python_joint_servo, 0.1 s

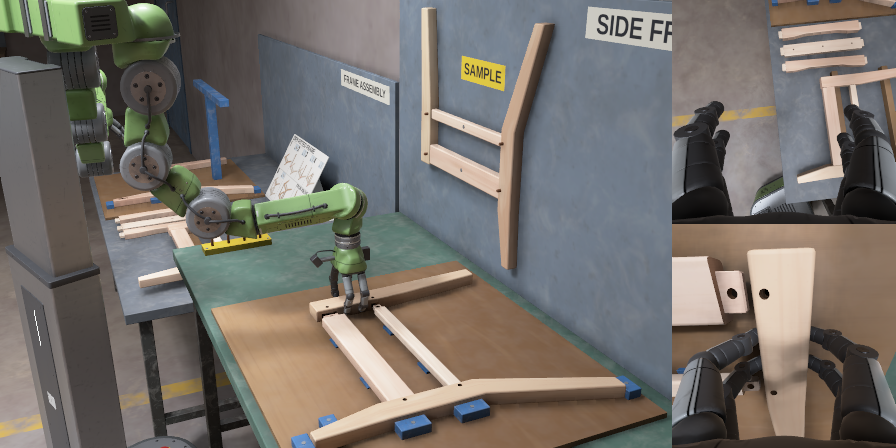R joints 34 -10 42 65 139 120 35, 410 -421 853, 0 0 -100, 34 94 0, 45, tips 18 -30 146, 18 31 146, -18 31 146, -18 -30 146. L joints 63 21 10 101 134 129 -137, 329 689 1063, 22 43 -88, 89 -46 0, 126, tips 18 74 147, 18 -74 147, -18 -74 147, -18 74 147. Torso joints 805. Base. Camera -618 -1588 1646, 61 71 -36, 75 -66 -3
right.servo_j([0.601, -0.174, 0.737, 1.133, 2.433, 2.092, 0.602])
right.gripper.move(0.045)
right.move_thumb(0.018, -0.030, 0.146)
right.move_index(0.018, 0.031, 0.146)
right.move_middle(-0.018, 0.031, 0.146)
right.move_ring(-0.018, -0.030, 0.146)
left.servo_j([1.106, 0.366, 0.167, 1.766, 2.335, 2.253, -2.392])
left.gripper.move(0.126)
left.move_thumb(0.018, 0.074, 0.147)
left.move_index(0.018, -0.074, 0.147)
left.move_middle(-0.018, -0.074, 0.147)
left.move_ring(-0.018, 0.074, 0.147)
torso.move(0.805)
base.move(0.000, 0.000, 0.000)

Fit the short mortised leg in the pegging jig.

right.servo_j([0.609, -0.174, 0.737, 1.131, 2.434, 2.092, 0.594])
right.gripper.move(0.030)
right.move_thumb(0.018, 0.007, 0.130)
right.move_index(0.018, -0.021, 0.116)
right.move_middle(-0.018, -0.022, 0.116)
right.move_ring(-0.018, 0.021, 0.117)
